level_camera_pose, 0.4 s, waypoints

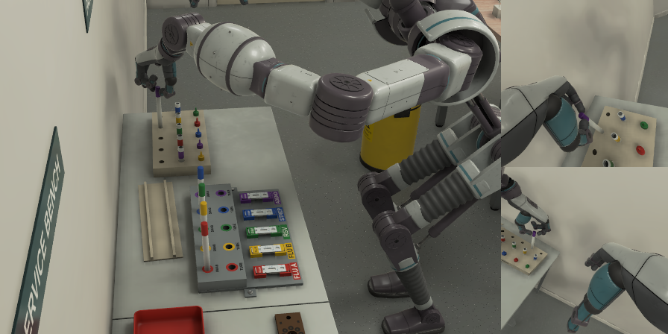R -82 732 1902, 0 100 0, -99 0 -11, 119, tips 21 -14 152, 30 130 154, 6 130 155. L -237 882 1621, -4 100 3, 82 5 -57, 7, tips 24 -38 134, 26 -76 135, 8 -55 92. Camera 1014, 1 57 82, 100 -1 0
R480683725500600500401500489119t500500500i500500500m500500500 L441720655496600503582505443007t500500500i500500500m500500500

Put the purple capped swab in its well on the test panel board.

L441721655496600503582505443000t500495500i501508500
